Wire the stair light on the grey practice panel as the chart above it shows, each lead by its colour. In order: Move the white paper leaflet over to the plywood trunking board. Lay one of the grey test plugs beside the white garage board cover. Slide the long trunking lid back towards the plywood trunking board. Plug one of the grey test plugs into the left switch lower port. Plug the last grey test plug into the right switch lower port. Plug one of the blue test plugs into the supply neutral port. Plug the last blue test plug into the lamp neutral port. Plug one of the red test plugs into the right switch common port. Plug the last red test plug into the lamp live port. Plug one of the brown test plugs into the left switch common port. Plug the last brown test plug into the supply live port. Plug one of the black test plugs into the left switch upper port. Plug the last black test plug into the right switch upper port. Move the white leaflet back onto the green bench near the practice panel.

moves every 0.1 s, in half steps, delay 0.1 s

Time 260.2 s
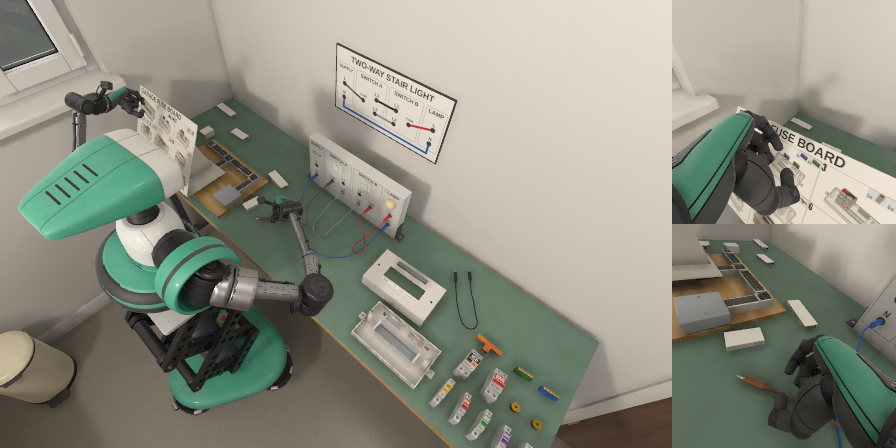C554 R447776462457590502505500600014t517527606i517567608m506544574r490540566l479539559e490729355 L336700524558578524519516403013t517473606i517433607m507457574r490460566l478461560e289737447

R498500501
R484508502
R468518505
R462528506499498502500
R462534506
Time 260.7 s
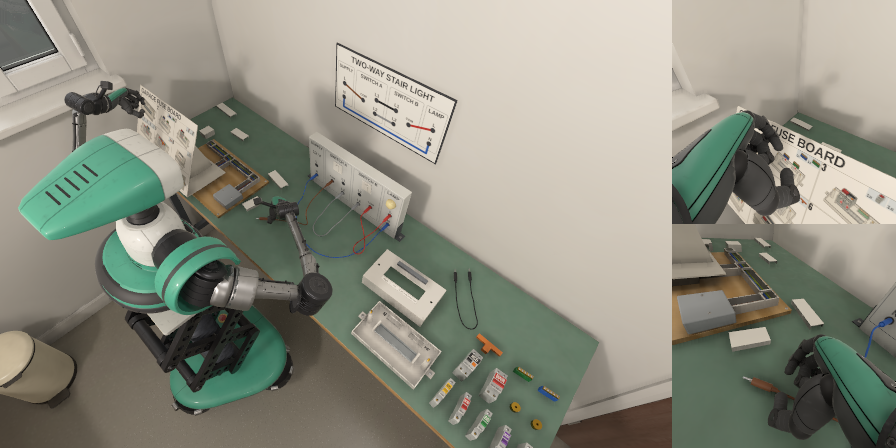C554 R441780463456590502504500600014t517527606i517567608m506544574r490540566l479539559e488732357 L336700524558578524519516403013t517473606i517433607m507457574r490460566l478461560e289737447

R474536505
R486532502
R496524499
R498516499
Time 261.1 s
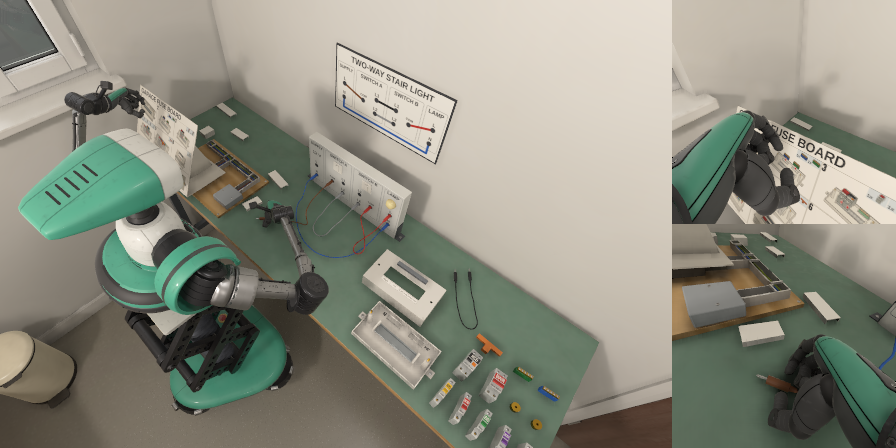C554 R437786464456590501504501600014t517527606i517567608m506544574r490540566l479539559e486735359 L336700524558578524519516403013t517473606i517433607m507457574r490460566l478461560e289737447

R498508501
hold
R500500500
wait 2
R500504500
R500506500
R500500500
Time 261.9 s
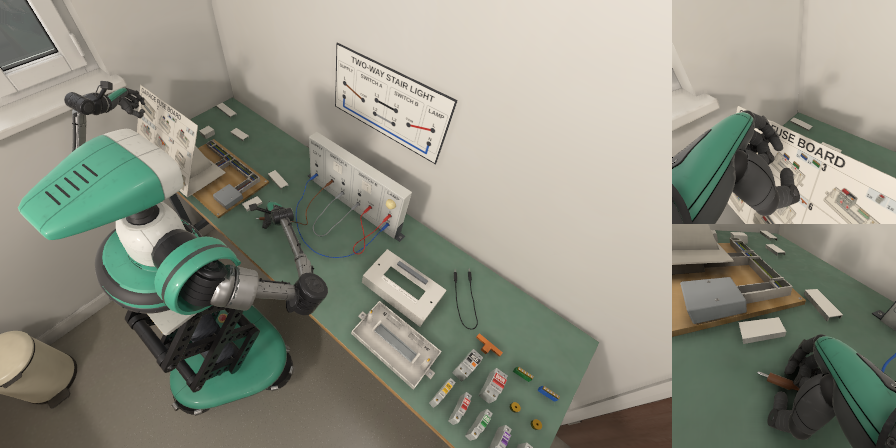C554 R437788464456590502504500600014t518527606i518567607m506544574r490540566l479539559e486736359 L336700524558578524519516403013t517473606i517433607m507457574r490460566l478461560e289737447

hold
hold
Rt500499501
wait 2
Rt500502500i500498500
Rt500505500i500495500
hold
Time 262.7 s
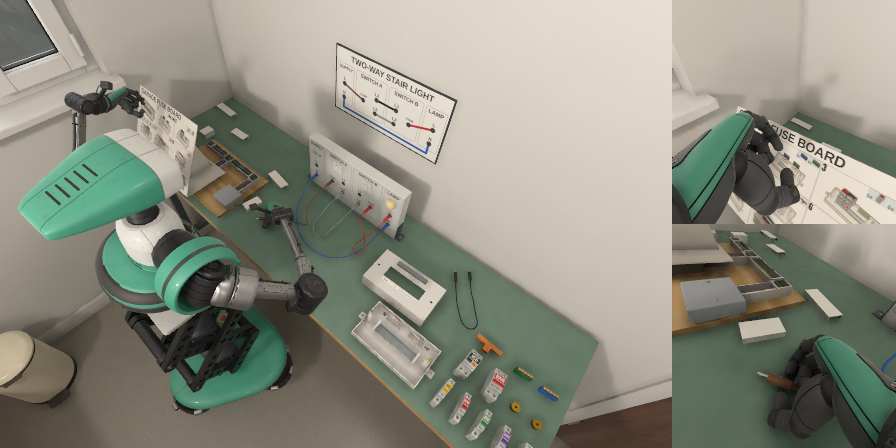C554 R437788464456590501504501600012t518528606i518566607m506544574r490540566l479539559e486736359 L336700524558578524519516403013t517473606i517433607m507457574r490460566l478461560e289737447

Ri501495500
R500500500i501495500
Rt500501500i501495500
Rt499502500i500495500
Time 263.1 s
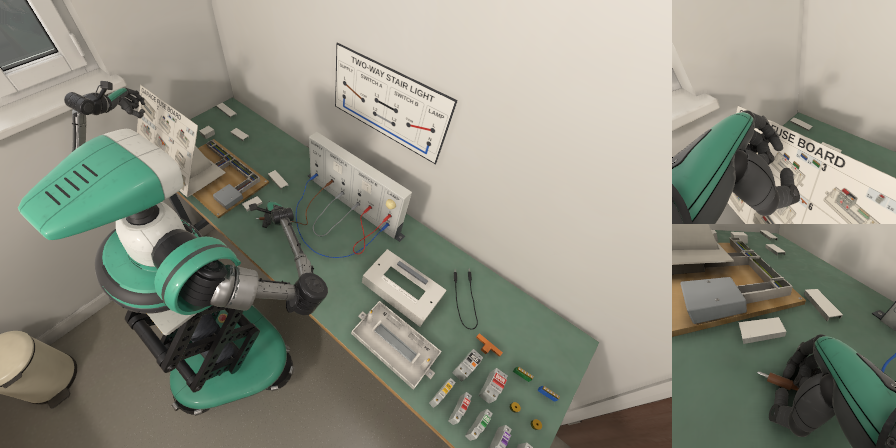C554 R437788464456590501504501600005t518532606i519560608m506544574r490540566l479539559e486736359 L336700524558578524519516403013t517473606i517433607m507457574r490460566l478461560e289737447

Rt499503500i500495500
Rt500504500i499500500
Rt500502498i500498498
Rt501506496i502493496m500500497r500500497l500501498
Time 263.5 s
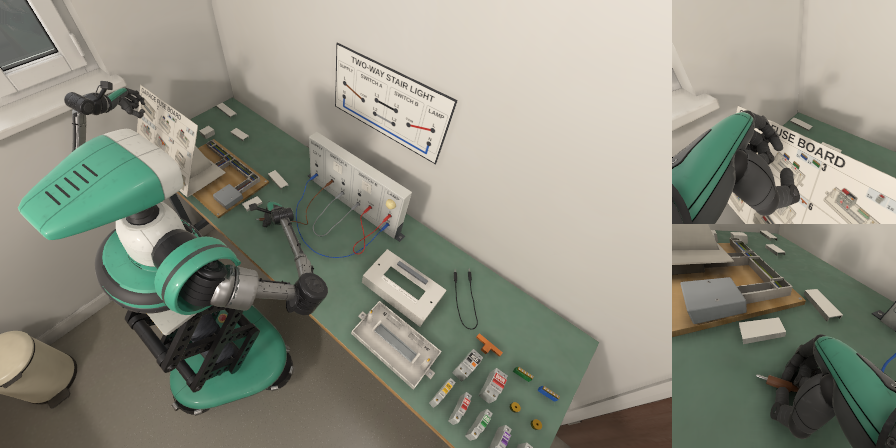C554 R437787464456590501504500600002t518534607i518557608m507544574r490540566l479539559e486736359 L335700524558578524519516403013t517473606i517433607m507457574r490460566l478461560e289737447

Rt501507496i502491495l501500497
R500498500t501504498i501495497m500500497r500500497l501501497
R500494500t500503499i500497499m500500497r500500497l501501498
R500488500m500500497r500500497l501501498
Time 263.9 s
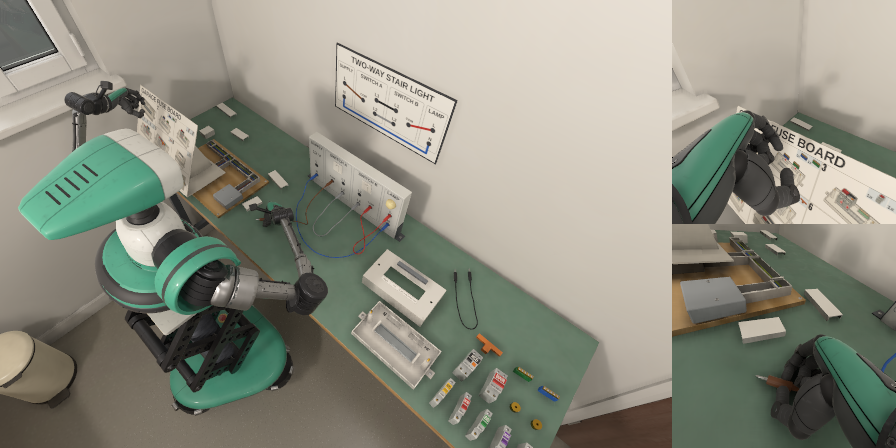C554 R437788464456590501504501600001t518534606i519556607m507544570r490540562l479540556e486736359 L336700524558578524519516403013t517473606i517433607m507457574r490460566l478461560e289737447

R500480500m500500497r500500497l500500498
R500472500t500505498i500494498m500500497r500500497l500500498
R499466498
R499464498i501494497m500500497r500501498l500501498
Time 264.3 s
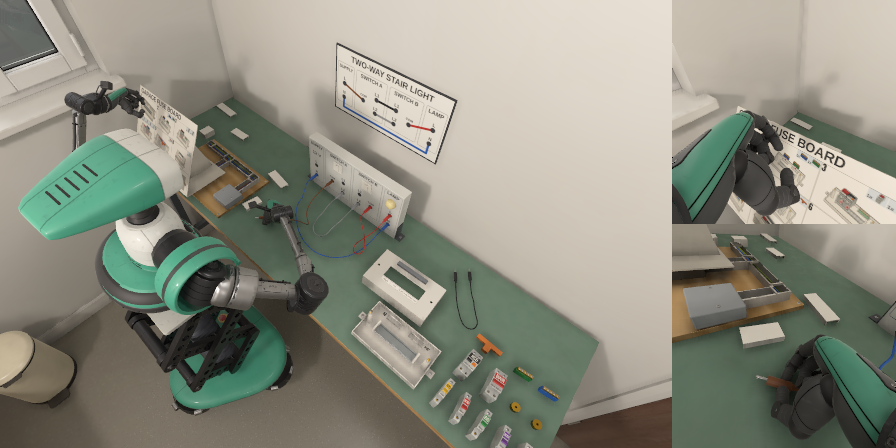C554 R437783464456590502504500600001t518534606i519556608m507544566r491540559l479540553e487734358 L336700524558578524519516403013t517473606i517433607m507457574r490460566l478461560e289737447

R500476500
hold
Rt501505498m500501498r499501499l500501499
hold
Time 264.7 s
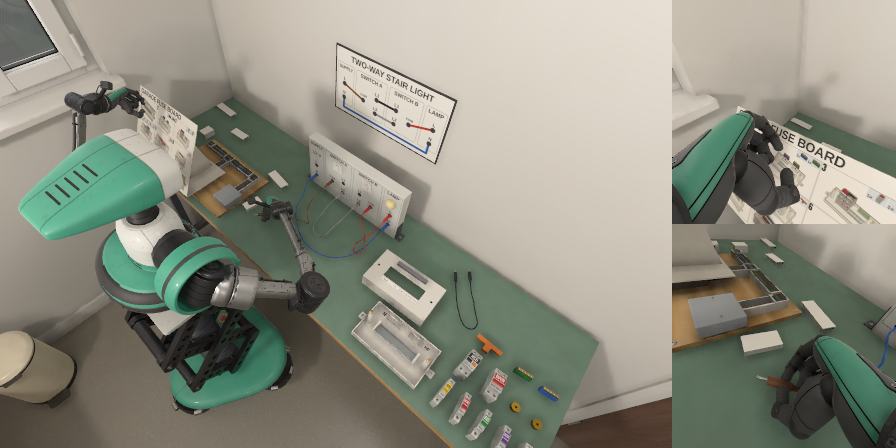C554 R437779464456590502504500600001t517534606i519556608m507544564r491541557l479541552e487733359 L336700524558578524519516403013t517473606i517433607m507457574r490460566l478461560e289737447

R500496500
R506482507498506501500r500501499
R514466513494514500500
R520458521488528501500
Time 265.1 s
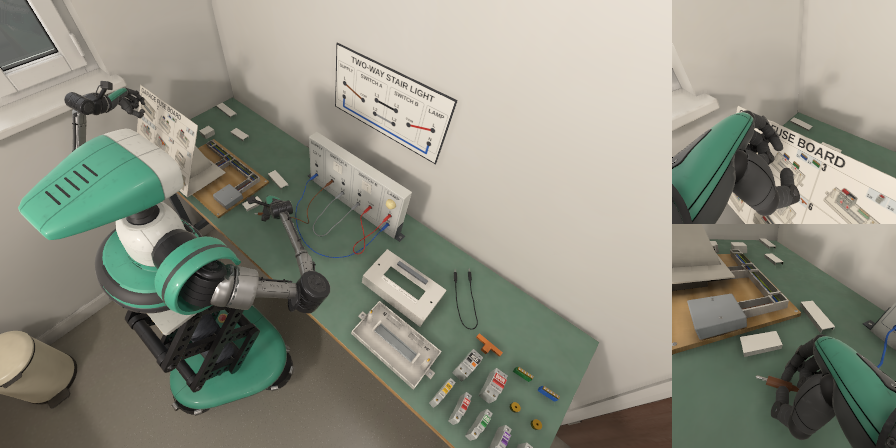C554 R438778464456590502506501600001t518534606i519556608m507545563r490542556l478542551e487733359 L336700524558578524519516403013t517473606i517433607m507457574r490460566l478461560e289737447

R526460526482540503500
R528466528478548504500
R528468528479550506500
R526470526479550508500t501506497i501494497r500501500
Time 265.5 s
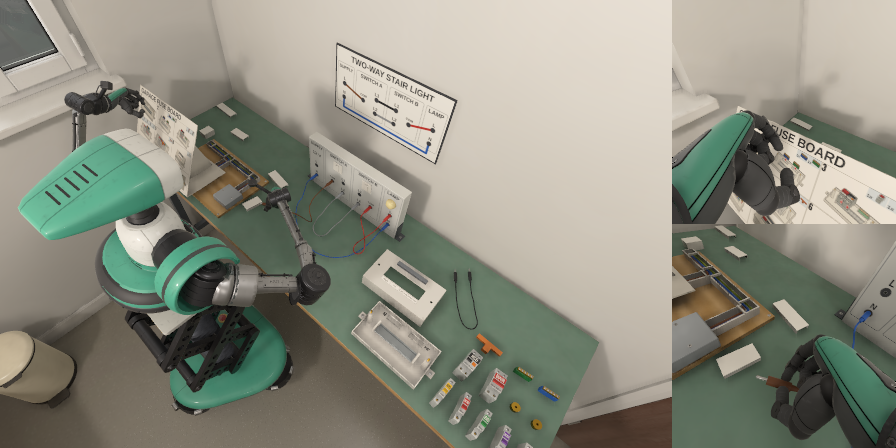C554 R444769470454589503536515592001t518534606i519556608m507545563r490542556l478542551e487730367 L336700524558578524519516403013t517473606i517433607m507457574r490460566l478461560e289737447

R528474526480552510500t501505498i501495497e495484541
R528476526480552512500e494484539
R527476524481552513500e492486538
R525478522483552515500e491490536
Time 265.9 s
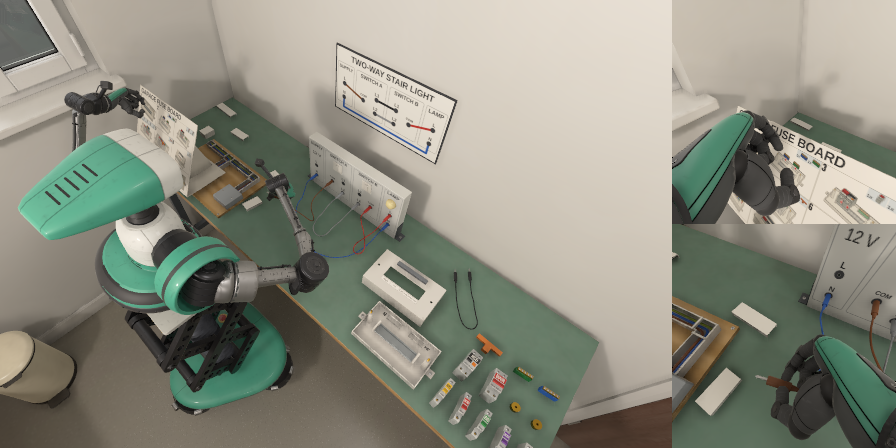C554 R449763476449586509565532569001t518534606i519556608m507545563r490543556l478542551e486727375 L336700524558578524519516403013t517473606i517433607m507457574r490460566l478461560e289737447

R525478522486552516500
R525480522486552518500
R527480522489552520500
R526480520491552521500
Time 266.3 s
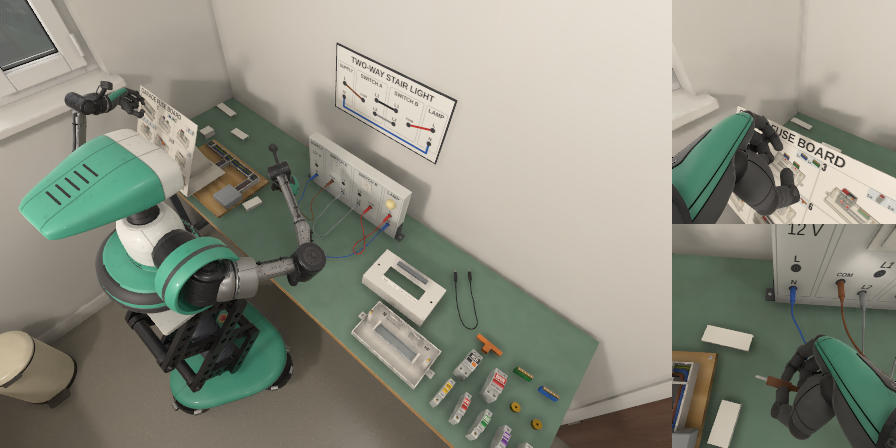C554 R454758481444580521581548535001t518534606i519556608m507545563r490543556l478542551e483726381 L336700524558578524519516403013t517473606i517433607m507457574r490460566l478461560e288737447

R524482520494550522500
R524482520496550522500
R524484520498552521500
R525484522500552523500t500507497i501493496e493496512
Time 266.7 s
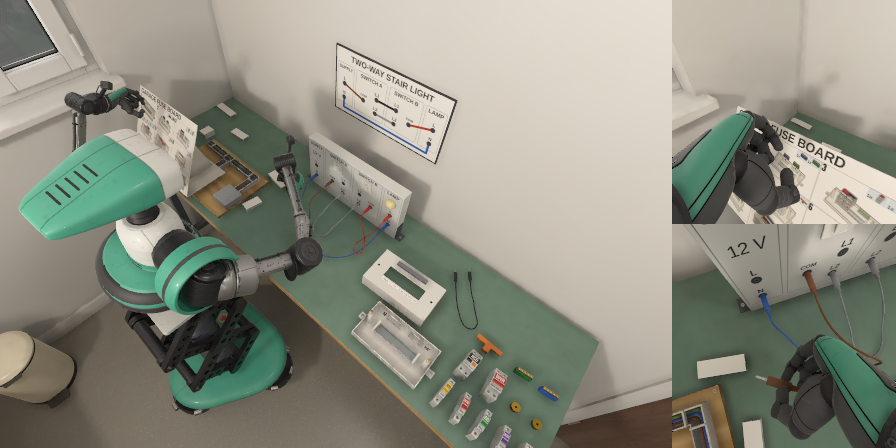C554 R460754486443572539579562502001t518534606i519556608m507545563r490543556l478542551e481726385 L336700524558578524519516403013t517473606i517433607m507457574r490460566l478461560e288737447

R527486524502552522500t500506498i501494497
R529486523504552522500t501505498i501495497
R527494524506550523500t501506497i501494497
R528506526508550523500t501505497i501495497
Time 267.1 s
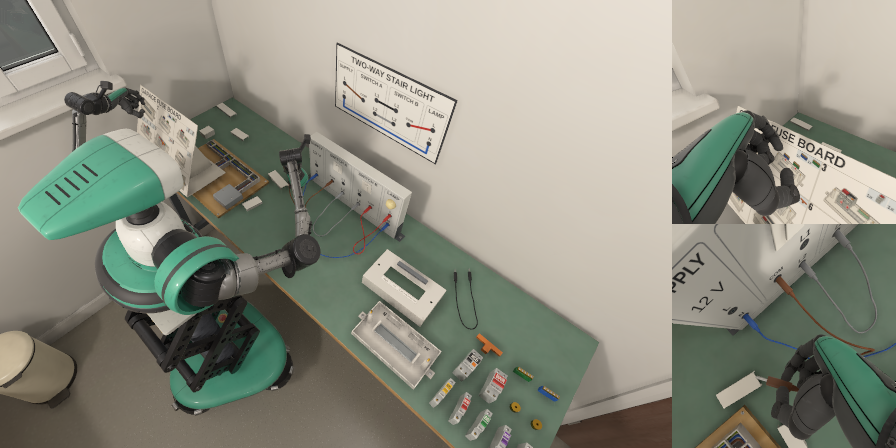C554 R466751492451562561562574475001t518534606i519556608m507545562r490543556l478542551e479727387 L336700524558578524519516403013t517473606i517433607m507457574r490460566l478461560e289737447

R527520524510552520500
R524532520511548518500i501494497
R522536519512542515500t501505498i501495497
R522532521509530510500
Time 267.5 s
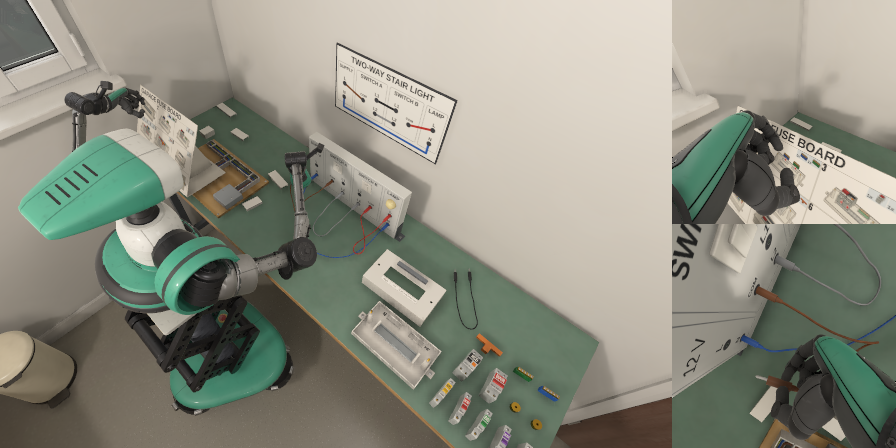C554 R472756497468551580539584462001t518534606i519556608m507545562r490543556l478542551e476732387 L336700524558578524519516403013t517473606i517433607m507457574r490460566l478461560e289737447

R523520523505516505500
R517508516502506501500i501494497
R506502507i501495497
hold
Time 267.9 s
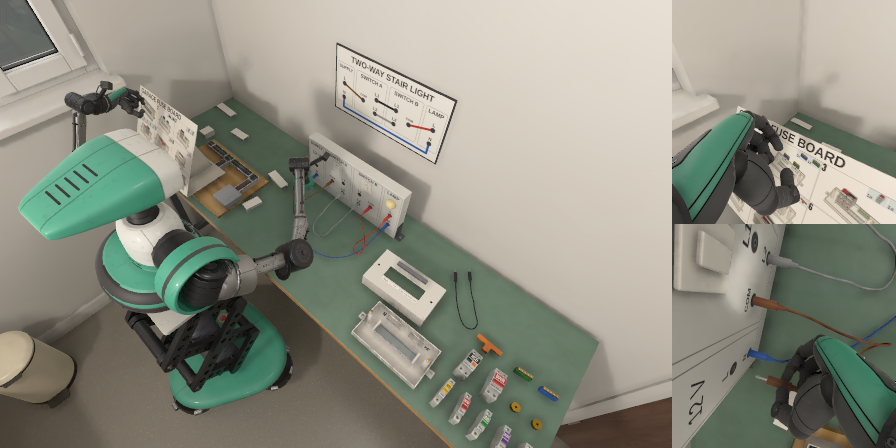C554 R476760501475547585532586461001t518534606i519555608m507545562r490543556l478542551e474733389 L336700524558578524519516403013t517473606i517433607m507457574r490460566l478461560e289737447

Rt500505498
hold
hold
hold
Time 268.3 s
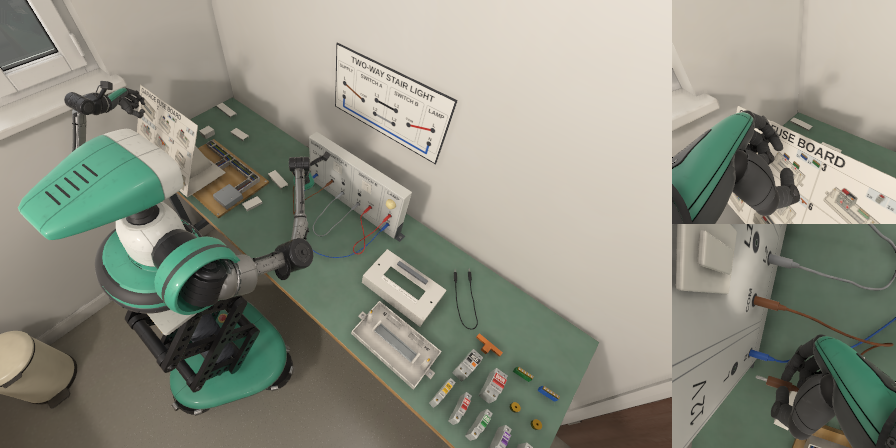C554 R476760501475547585532586461001t518534606i519556608m507545562r490543556l478542551e474732389 L336700524558578524519516403013t517473606i517433607m507457574r490460566l478461560e289737447

hold
R508500506
R514500513499502502500
R517500516
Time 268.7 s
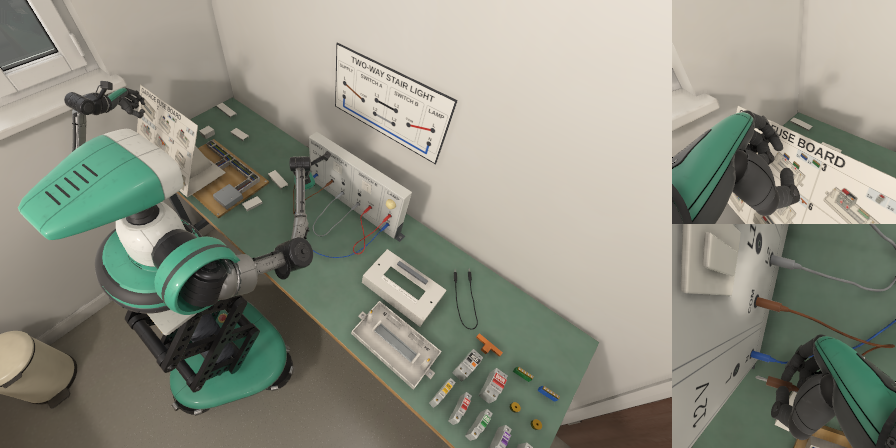C554 R478760503475547585531586461001t518534606i519556608m507545562r490543556l478542551e474731390 L336700524558578524519516403013t517473606i517433607m507457574r490460566l478461560e289737447

R516500514
R514498513
R511498509
R508500508
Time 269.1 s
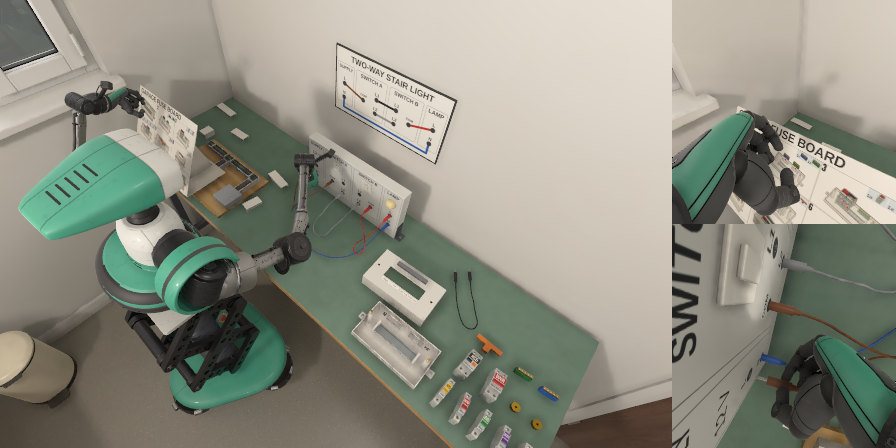C554 R481760506475547585531586460001t518534606i519556608m507545562r490543556l478542551e473729393 L336700524558578524519516403013t517473606i517433607m507457574r490460566l478461560e289737447

R508500506
R506498507e502488506
R506498507e502488506
R506498507
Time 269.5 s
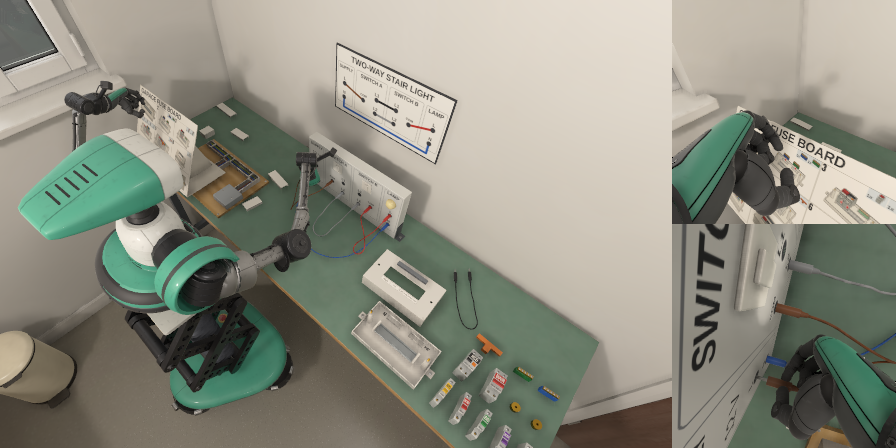C554 R482760507476547585531586460001t518534606i519556608m507545562r490543556l478542551e473727394 L336700524558578524519516403013t517473606i517433607m507457574r490460566l478461560e289737447

R505500505
hold
Rt502506498i501494497
Rt502507497i501493496
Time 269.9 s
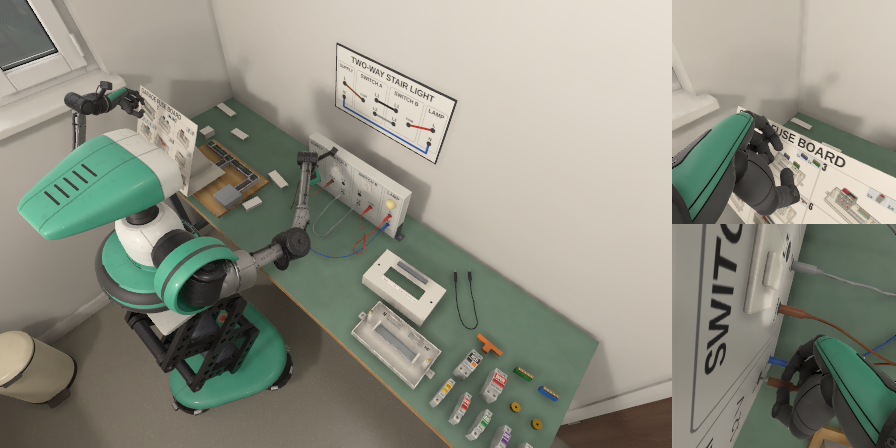C554 R482760508475547585531586460001t517534606i519556608m507545562r490543556l478542551e472727395 L335700524558578524519516403013t517473606i517433607m507457574r490460566l478461560e288737447

Rt502508496i502492495
Rt502509496i502491495
Rt503513493i503487492m500500501
R506500507t503521488i504481486r500500501l500500501
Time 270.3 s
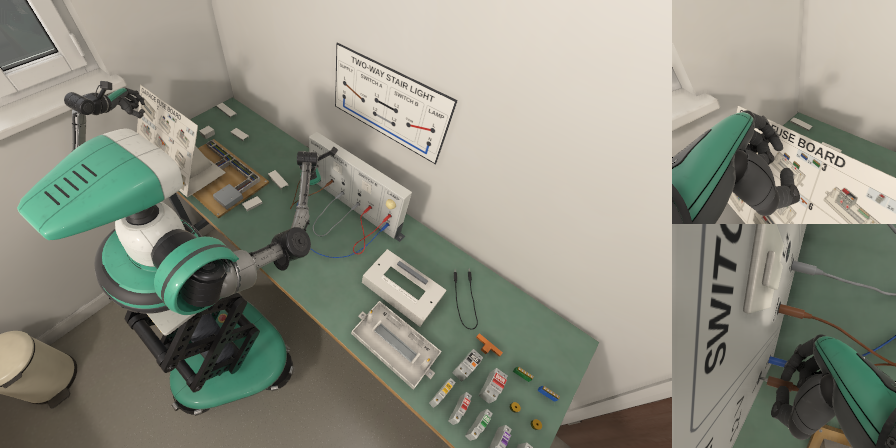C554 R482760508476547585531587460001t518535606i519556608m507545563r490543556l478542551e472727395 L335700524558578524519516403013t517473606i517433607m507457574r490460566l478461560e289737447

R509500510t504525483i505477482
R512500513t505526483i506477481r499500500l501500500
R514500515i506476480l500500499
R516500512m500500499r500500499
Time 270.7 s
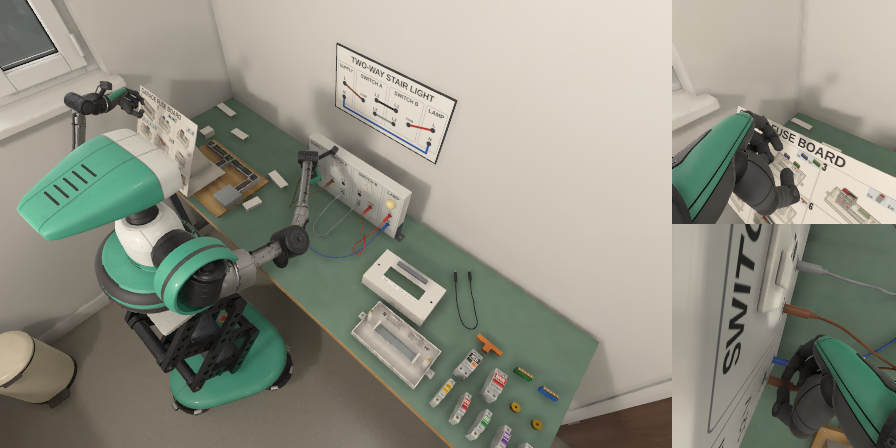C554 R483760509475548584531586460000t517536606i519556608m507545563r490543557l478542551e471725397 L335699523558578524519516403013t517473606i517433607m507457574r490460566l478461560e288737447

R518500514
R519500516t505525482i506475480
R519500518
hold
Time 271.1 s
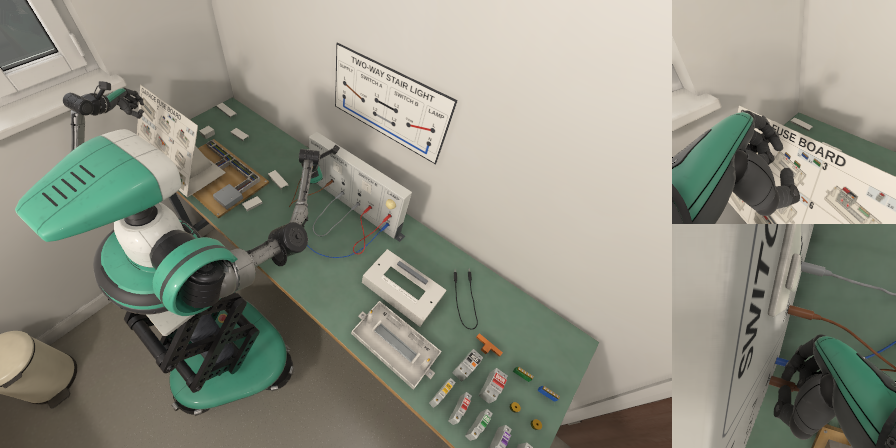C554 R484760511475548584531586460000t515536605i518557608m507545562r490543556l478542551e470724399 L335699523558578524519516403013t517473606i517433607m507457574r490460566l478461560e288737447

hold
hold
R505502505
R499502498
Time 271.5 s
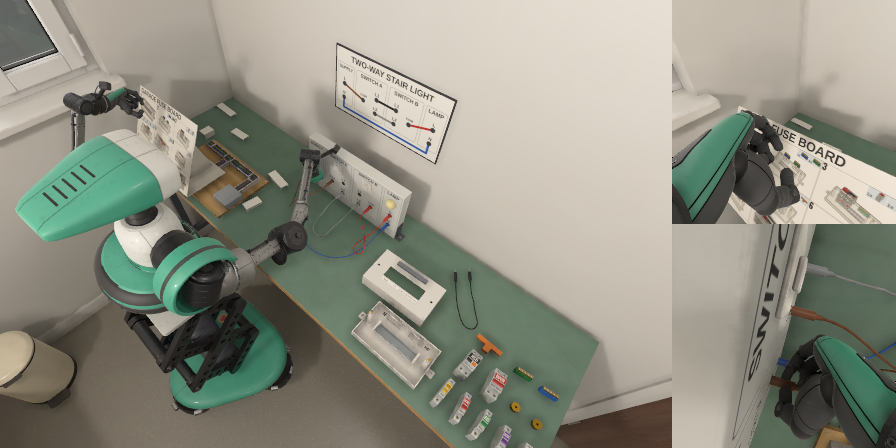C554 R484760510475548584531586460000t515537605i518557609m507545562r490543556l478542551e470724399 L335699523558578524519516403013t517473606i517433607m507457574r490460566l478461560e289737447

R497502497
R497500497
R497500497
hold
hold
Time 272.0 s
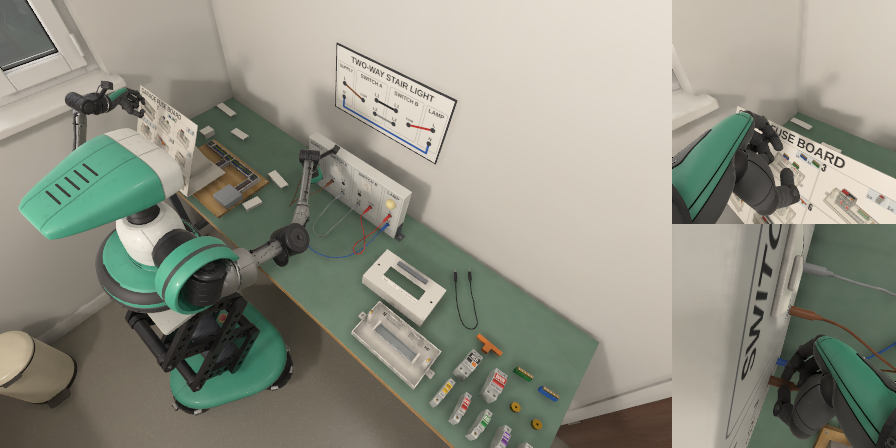C554 R484760510476547585531586460000t516536606i519556609m507545562r490543556l478542551e471725397 L336700524558578524519516403013t517473606i517433607m507457574r490460566l478461560e289737447

Rt503520487i504480486
Rt501507496i501492496
Rt500499500i500501500
Rt500499500
Rt500498500i500502500
Rt500498500i500502500
Rt500494499i499506499m500499502r500499501l500499501
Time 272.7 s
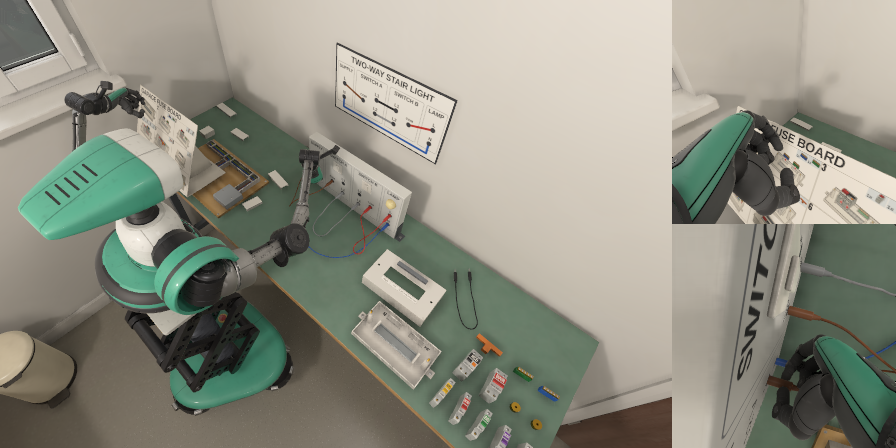C554 R484760510475547585531586460003t517534606i518558609m507545562r490543556l478542551e471725397 L336700524558578524519516403013t517473606i517433607m507457574r490460566l478461560e289737447

R500500500t500491501i498511498m500499506r500499504l500500503
Rt501495500i499508499l500499504
Ri500503500m500500506r500499507l501497504
R501498496m500500506r500499505l501498504
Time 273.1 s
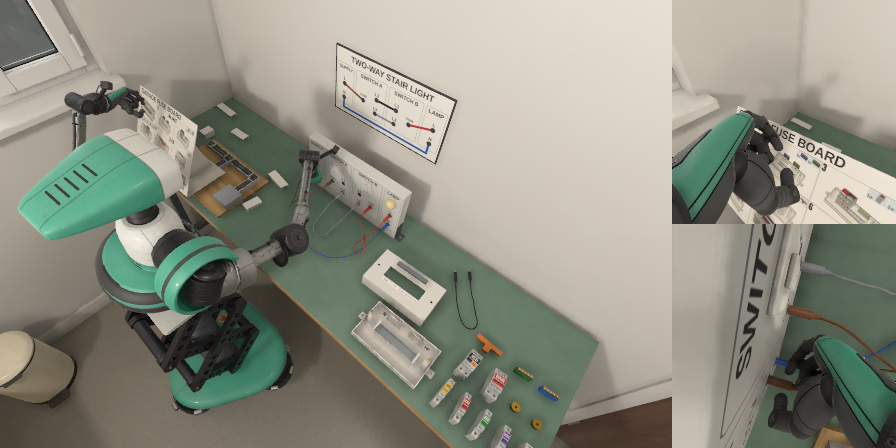C554 R484760510475547585531586460014t517526606i517568608m507544569r490541561l478540555e471725397 L335700524558578524519516403013t517473606i517433607m507457574r490460566l478461560e288737447

R504488476i500499500r500499505l501499504
R510476452r500500502
R521460432495496497500m500500501
R534450420492492492500l500500501e547494446
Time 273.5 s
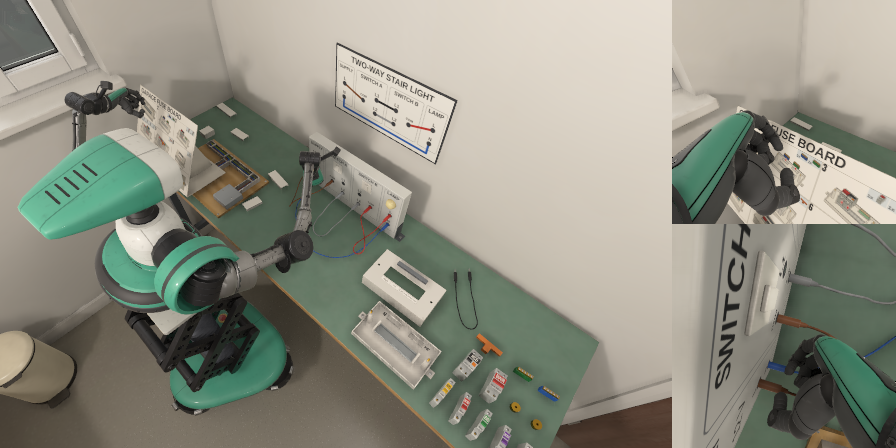C554 R486755501475549584532586459014t518527606i517567608m507544573r490540566l479539559e476728390 L336700524558578524519516403013t517473606i517433607m507457574r490460566l478461560e289737447

R546444417490488486500e549482443
R554444415489486484500e547478444
R560446415491486482500
R564450416494486477500
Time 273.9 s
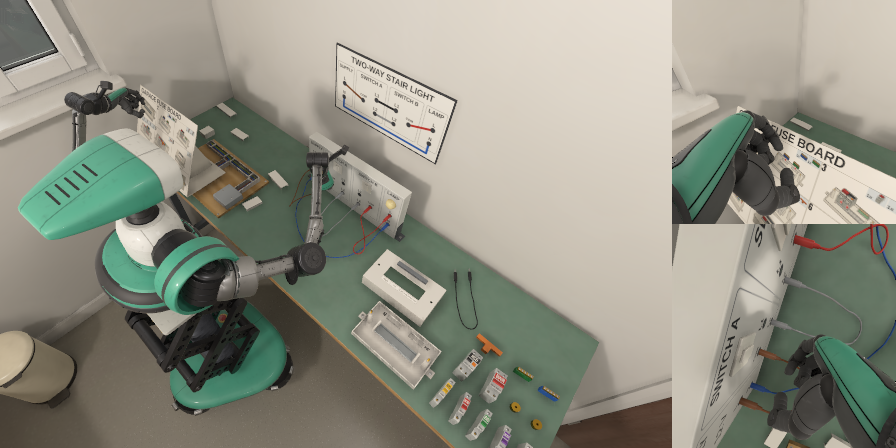C554 R497744483475557578545578457014t518527606i517567608m507544574r490541566l478539560e486724377 L336700524558578524519516403013t517473606i517433607m507457574r490460566l478461560e289737447

R567452420497486474500
R569456419497486472500
R572462420492486471500
R574468422492486469500e523472434
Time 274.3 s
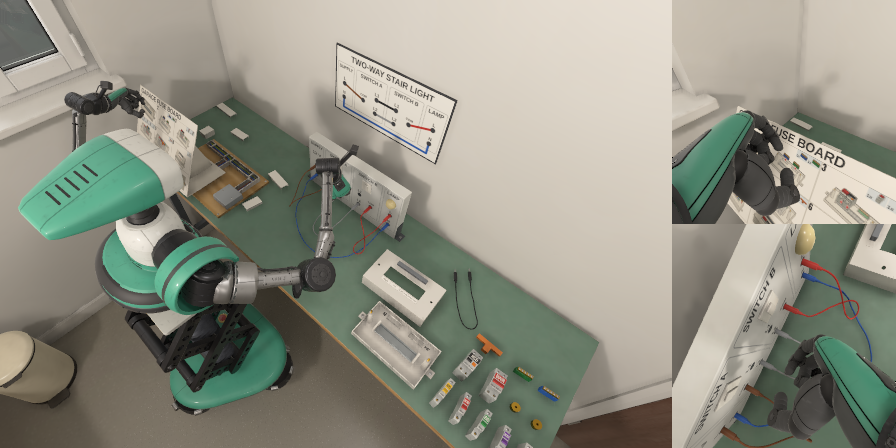C554 R510736467478563574562568460014t518527606i517567608m507544574r490541566l478539560e491722366 L336700524558578524519516403013t517473606i517433607m507457574r490460566l478461560e289737447

R574476422490486470500e518472431
R576482421488486470500
R576488421488486470500
R578498423486486471500
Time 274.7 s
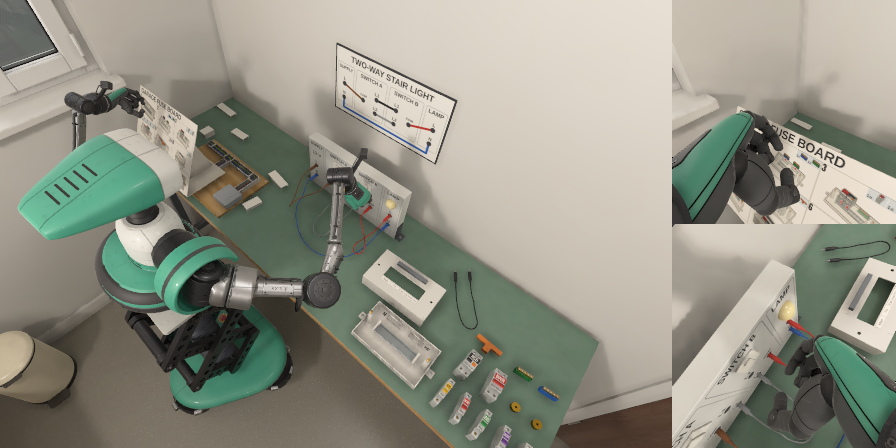C554 R529731448487574566581546464014t518527606i517567608m507544574r490541566l478539560e496715348 L336700524558578524519516403013t517473606i517433607m507457574r490460566l478461560e289737447

R579508425484488473500
R581516426485488475500
R582524428484486478500
R581530430482486480500e496486454
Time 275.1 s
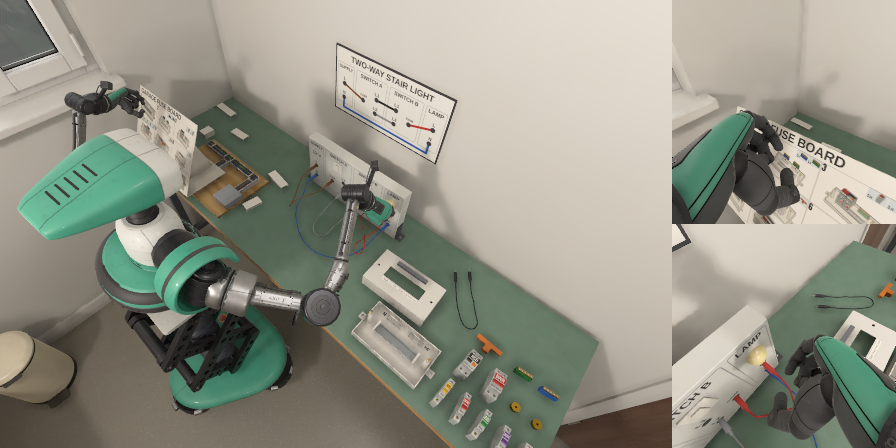C554 R547735432495583556591526469014t518527606i517567608m507544574r490541566l478539560e495713336 L336700524558578524519516403013t517473606i517433607m507457574r490460566l478461560e289737447

R581536432485488481500
R582542434486488485500
R580548435488486487500
R578552437490486486500
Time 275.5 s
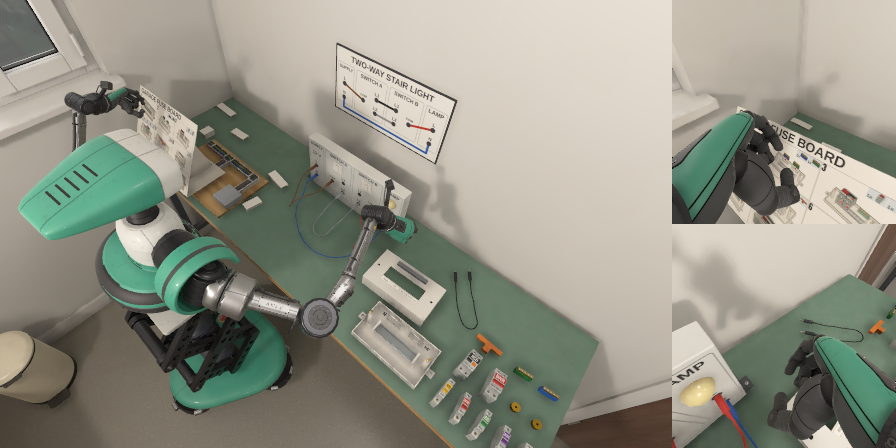C554 R564744417500589546596512477014t518527606i517567608m507544574r490541566l478539560e494712329 L336700524558578524519516403013t517473606i517433607m507457574r490460566l478461560e289737447

R572552443494490485500
R563548450498492484500
R548540462499494488500
R534528474500496492500
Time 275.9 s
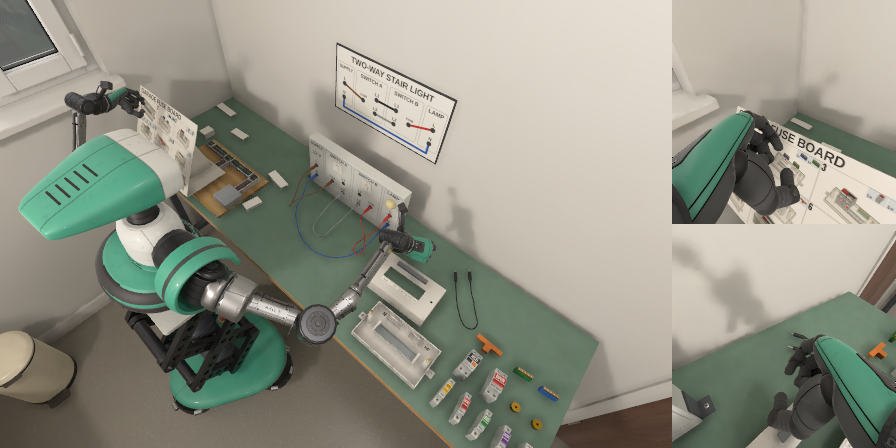C554 R578754406505590543599502483014t518527606i517567608m507544574r490541566l478539560e493713326 L336700524558578524519516403013t517473606i517433607m507457574r490460566l478461560e289737447

R517516487
hold
hold
hold
B500499500
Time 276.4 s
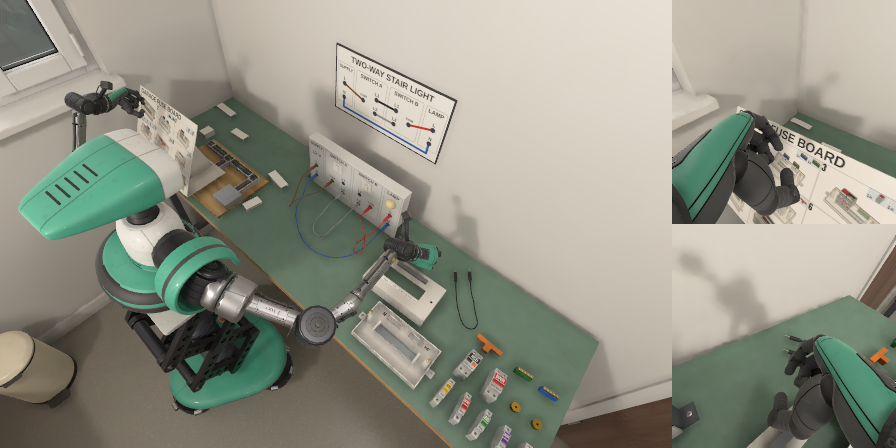C554 R580757404507590543599500484014t518527606i517567608m507544574r490541566l478539560e492714326 L336700524558578524519516403013t517473606i517433607m507457574r490460566l478461560e289737447

B503492500
B507479500
B512464500
B515453499
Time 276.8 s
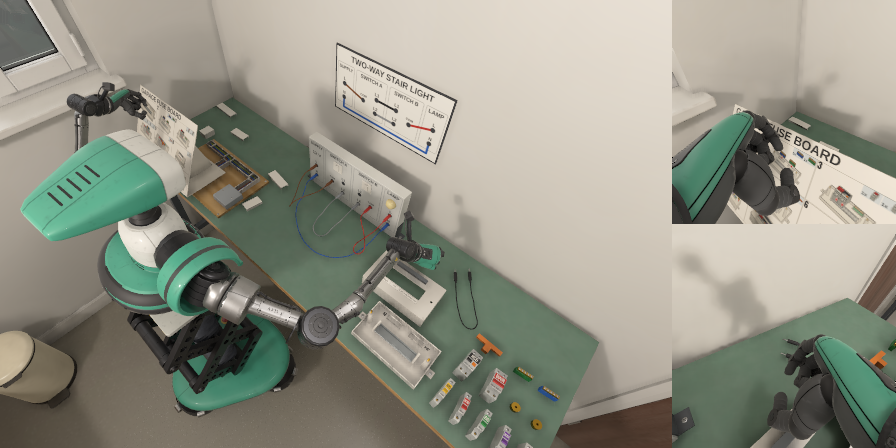C554 R584755402507590543599499484014t518527606i517567608m507544574r490541566l478539560e496714324 L339700522558578524519516403013t517473606i517433607m507457574r490460566l478461560e292737445

B517447499
B517446499
B516451500
B513461500
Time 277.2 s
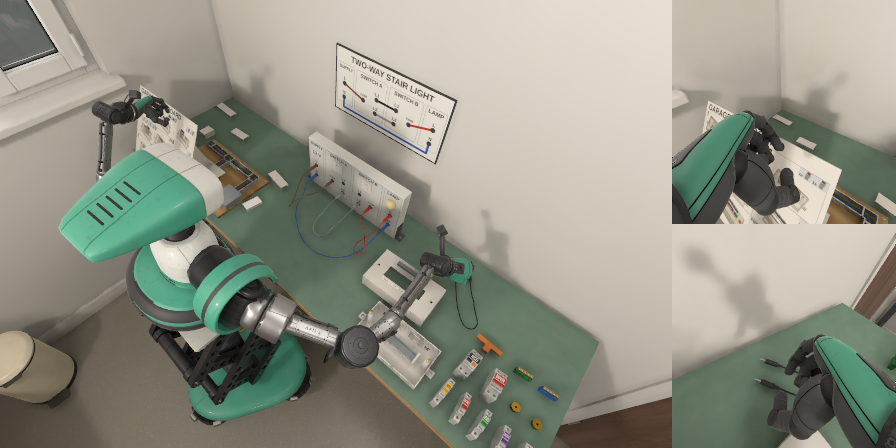C554 R608757390507590544599501484014t518527606i517567608m507544574r490541566l478539560e516714314 L364699511557578524519516403013t517473606i517433607m507457574r490460566l478461560e313737435

B508475500
B503490500
hold
hold
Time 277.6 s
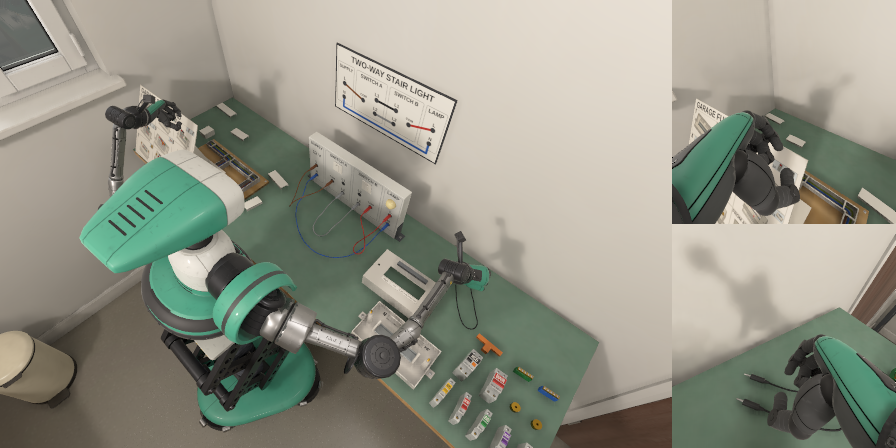C554 R616757387506590544599501484014t518527606i517567608m507544574r490541566l478539560e527714309 L372699507557578524519516403013t517473606i517433607m507457574r490460566l478461560e324737430

hold
hold
hold
hold
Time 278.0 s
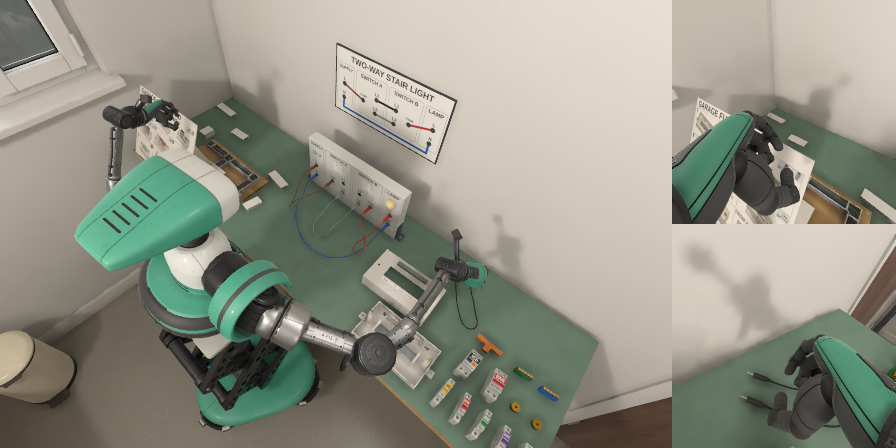C554 R615757387507590543599500484014t518527606i517567608m507544574r490541566l478539560e527714309 L371699507558578524519516403013t517473606i517433607m507457574r490460566l478461560e324737430

hold
hold
hold
R502524499
